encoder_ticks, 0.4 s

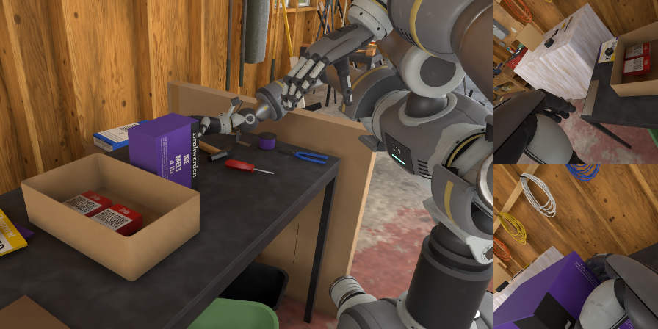R joints 80 98 -77 113 -69 -24 -120, 653 -428 961, 72 68 -14, 69 -73 1, 81, tips 13 -8 102, 18 99 97, 3 98 100, -11 99 97, -23 93 82. L joints 161 41 -72 125 103 -105 86, 490 87 1205, 0 0 -100, -100 0 0, 81, tips 13 10 103, 18 -89 104, 3 -90 105, -11 -90 102, -24 -88 86. Torso joints 132. Camera 726 610 1366, -22 -87 -44, -97 22 6
2961,3168,1167,3337,1268,1772,683,81,13,-8,102,18,99,97,3,98,100,-11,99,97,-23,93,82,3877,2514,1233,3466,3224,850,3024,81,13,10,103,18,-89,104,3,-90,105,-11,-90,102,-24,-88,86,132

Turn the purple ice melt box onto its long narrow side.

2947,3243,1127,3345,1104,1735,861,79,14,22,104,17,84,102,3,84,103,-10,93,99,-23,93,82,3878,2514,1233,3466,3225,850,3025,81,13,10,103,18,-89,104,3,-90,105,-11,-90,102,-24,-88,86,132
